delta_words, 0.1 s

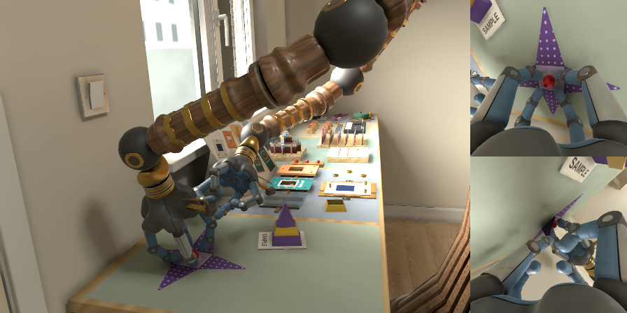R -70 382 934, -39 53 -75, -24 -85 -47, 14, tips 0 1 178, 34 0 132, 0 34 132, -34 0 132. L -132 416 813, 20 92 33, 27 27 -92, 42, tips 0 31 179, 31 0 179, 0 -30 179, -33 -1 179. Base. Camera 444, -2 25 97, 100 7 0

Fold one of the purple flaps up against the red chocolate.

R left 7 up 18 near 17 tipnear 1 open 1t500500500i500500500m500501500r500500500 L right 2 down 6 away 1 tipaway 0 open 12t500512504i500500500m500500500r498501501 B500500500
